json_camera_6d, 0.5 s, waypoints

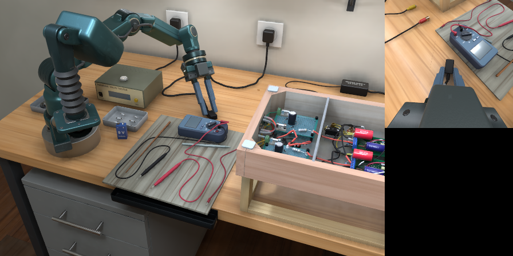R 50 -53 1172, 27 96 -1, -92 25 -30, 21. Camera 657, -2 -81 -58
{"arm": {"position": [0.050, -0.053, 1.172], "rotation": [0.289, -0.094, -0.953, -0.918, 0.253, -0.304], "gripper": 0.021}}

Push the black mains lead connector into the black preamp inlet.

{"arm": {"position": [0.049, -0.082, 1.148], "rotation": [0.298, -0.084, -0.951, -0.918, 0.246, -0.310], "gripper": 0.011}}
